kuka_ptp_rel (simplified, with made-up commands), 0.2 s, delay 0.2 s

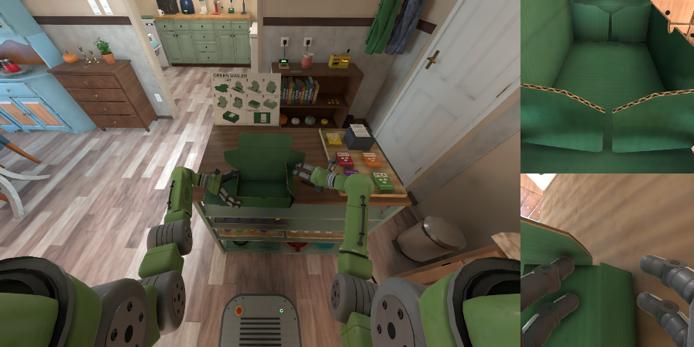R joints 18 -33 82 55 72 -85 114, 592 -175 994, 65 53 -55, -2 -70 -71, 54, tips 18 -35 147, 18 35 147, -18 35 146, -18 -35 147. L joints 15 16 36 30 116 -129 34, 560 85 929, -2 -95 -31, -100 2 0, 126, tips 18 80 141, 18 -78 141, -18 -79 141, -18 81 141. Torso joints 734. Base. Head 0 50. Camera 110 1 1576, 64 0 -77, 0 -100 0

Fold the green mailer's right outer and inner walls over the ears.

R: PTP_REL {A1 -1.73, A2 -0.50, A3 -0.02, A4 0.38, A5 -1.46, A6 1.60, A7 0.63}
R: GRIP(56.3)
L: SET_thumb({thumb_x 0.0, thumb_y 1.1, thumb_z -1.1})
L: SET_index({index_x 0.0, index_y -1.0, index_z 0.0})
L: SET_middle({middle_x 0.0, middle_y -1.0, middle_z 0.0})
L: SET_ring({ring_x 0.0, ring_y 1.0, ring_z 0.0})
